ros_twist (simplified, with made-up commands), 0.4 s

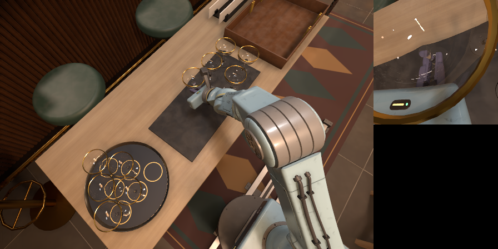R 670 -252 78, 85 -12 -51, -14 -99 -1, 9. Base. Camera 393 73 731, 28 -25 -93, -76 -65 -5

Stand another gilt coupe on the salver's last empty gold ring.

twist: {linear: {x: -0.052, y: 0.236, z: 0.013}, angular: {x: 0.00, y: 0.00, z: 0.48}}
gripper: {position: 0.000}
cmd_vel: {linear: {x: 0.000, y: 0.000}, angular: {z: 0.000}}
